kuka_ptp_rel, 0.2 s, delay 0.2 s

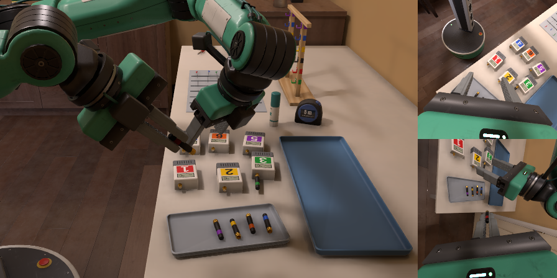R joints 90 -10 -70 57 -90 63 -105, 659 299 236, 13 70 -71, 13 69 71, 8. L joints 113 50 -118 75 124 -115 31, 563 419 171, -56 -7 -82, -12 99 -1, 66. Torso joints 513. Camera 1109 34 506, -72 52 -46, 58 81 0

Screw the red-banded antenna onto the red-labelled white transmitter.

R: GRIP(0.0)
L: PTP_REL {A1 0.46, A2 2.20, A3 1.42, A4 7.44, A5 -8.25, A6 1.55, A7 -12.38}
